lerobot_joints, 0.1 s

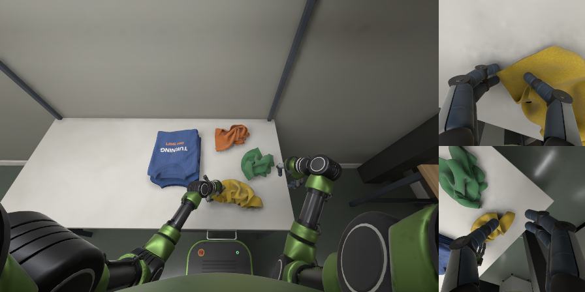R joints 24 -10 123 35 -92 123, 410 -299 1040, 0 0 -100, -76 -65 0, 44, tips 0 -31 145, 12 30 147, -12 30 147. L joints -25 -7 81 35 -42 127, 406 21 818, 3 -4 -100, 53 -85 5, 40, tips 0 29 146, 12 -29 147, -12 -28 147. Torso joints 803. Base. Head 0 57. Camera 101 -1 1795, 54 0 -84, 0 -100 0
{"right_j1.pos": 24.1, "right_j2.pos": -10.4, "right_j3.pos": 122.6, "right_j4.pos": 35.3, "right_j5.pos": -91.7, "right_j6.pos": 123.4, "right_grip.pos": 35, "right_thumb_x.pos": 0.0, "right_thumb_y.pos": -30.8, "right_thumb_z.pos": 145.4, "right_index_x.pos": 11.5, "right_index_y.pos": 29.9, "right_index_z.pos": 146.7, "right_middle_x.pos": -11.5, "right_middle_y.pos": 29.7, "right_middle_z.pos": 146.8, "left_j1.pos": -24.6, "left_j2.pos": -7.0, "left_j3.pos": 81.1, "left_j4.pos": 34.7, "left_j5.pos": -41.5, "left_j6.pos": 126.7, "left_grip.pos": 32, "left_thumb_x.pos": 0.0, "left_thumb_y.pos": 28.6, "left_thumb_z.pos": 145.6, "left_index_x.pos": 11.5, "left_index_y.pos": -28.7, "left_index_z.pos": 146.5, "left_middle_x.pos": -11.5, "left_middle_y.pos": -28.0, "left_middle_z.pos": 146.5, "t1.pos": 802.6, "forward.pos": 0.0, "left.pos": 0.0, "turn_left.pos": 0.0, "pan.pos": 0.0, "tilt.pos": 57.3}

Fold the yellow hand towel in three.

{"right_j1.pos": 24.1, "right_j2.pos": -10.3, "right_j3.pos": 122.6, "right_j4.pos": 35.3, "right_j5.pos": -91.8, "right_j6.pos": 123.4, "right_grip.pos": 35, "right_thumb_x.pos": 0.0, "right_thumb_y.pos": -31.2, "right_thumb_z.pos": 145.4, "right_index_x.pos": 11.5, "right_index_y.pos": 29.5, "right_index_z.pos": 146.2, "right_middle_x.pos": -11.5, "right_middle_y.pos": 29.8, "right_middle_z.pos": 146.8, "left_j1.pos": -24.9, "left_j2.pos": -6.5, "left_j3.pos": 80.1, "left_j4.pos": 34.9, "left_j5.pos": -41.0, "left_j6.pos": 126.6, "left_grip.pos": 25, "left_thumb_x.pos": 0.0, "left_thumb_y.pos": 23.8, "left_thumb_z.pos": 145.6, "left_index_x.pos": 11.5, "left_index_y.pos": -23.8, "left_index_z.pos": 146.5, "left_middle_x.pos": -11.5, "left_middle_y.pos": -23.1, "left_middle_z.pos": 146.5, "t1.pos": 802.5, "forward.pos": 0.1, "left.pos": 0.2, "turn_left.pos": 0.0, "pan.pos": 0.0, "tilt.pos": 57.3}
